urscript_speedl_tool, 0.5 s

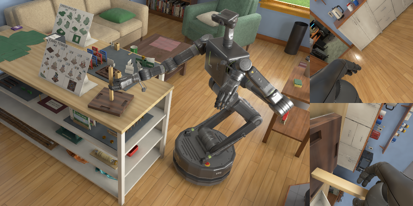R -205 1033 1528, -90 30 32, -35 -2 -94, 32, tips 14 23 124, 23 70 125, 6 70 125, -10 40 62, -21 39 56. L 424 890 1219, 0 100 0, 66 0 75, 96, tips 15 12 123, 21 -106 124, 4 -106 125, -13 -107 122, -28 -104 102. Base. Camera 1183, 4 60 80, 100 -7 0

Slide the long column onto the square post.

speedl(in_tool([0.028, -0.042, -0.086, 0.13, 0.13, 0.05]), a=5) # right
rq_move(146) # right
set_thumb([0.002, -0.012, 0.000]) # right
set_index([0.002, 0.013, 0.000]) # right
set_middle([0.002, 0.012, 0.000]) # right
set_ring([0.000, 0.000, 0.007]) # right
set_little([-0.001, 0.000, 0.003]) # right
speedl(in_tool([0.000, 0.000, 0.000, 0.00, 0.00, 0.00]), a=5) # left
rq_move(0) # left
set_thumb([0.000, 0.000, 0.000]) # left
set_index([0.000, 0.000, 0.000]) # left
set_middle([0.000, 0.000, 0.000]) # left
set_ring([0.000, 0.000, 0.000]) # left
set_little([0.000, 0.000, 0.000]) # left
set_base([0.000, 0.000, 0.000])
